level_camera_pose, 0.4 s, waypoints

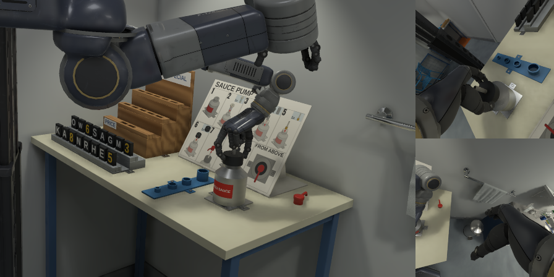R 182 154 1135, 0 100 0, 98 0 22, 96, tips 15 -12 123, 21 106 124, 4 106 125, -13 107 122, -28 104 102. L 110 448 1362, 0 100 0, 95 0 31, 51, tips 16 -14 124, 24 -79 125, 6 -80 125, -10 -43 56, -22 -42 51. Base. Camera 589, 2 29 96, 100 -8 0
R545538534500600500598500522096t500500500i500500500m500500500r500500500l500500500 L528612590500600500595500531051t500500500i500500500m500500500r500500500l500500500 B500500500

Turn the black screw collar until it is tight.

R546538534 L528612590500600500589500545058t500504500i500496500m500496500r500501500
